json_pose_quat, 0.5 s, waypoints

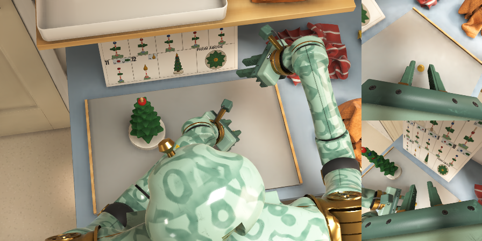R 517 -190 261, 38 52 -76, 80 -60 0, 27. L 428 -158 76, 33 -55 -77, -86 -51 0, 31. Base. Camera -66 71 1333, 39 -6 -92, -15 -99 0
{"right": {"position": [0.517, -0.190, 0.261], "rotation": [0.156, -0.839, -0.421, -0.306], "gripper": 0.027}, "left": {"position": [0.428, -0.158, 0.076], "rotation": [0.168, 0.815, -0.468, 0.297], "gripper": 0.031}, "base": [0.000, 0.000, 0.000]}

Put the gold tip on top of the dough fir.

{"right": {"position": [0.523, -0.200, 0.256], "rotation": [0.160, -0.834, -0.433, -0.303]}, "left": {"position": [0.430, -0.168, 0.070], "rotation": [0.168, 0.816, -0.466, 0.299]}}
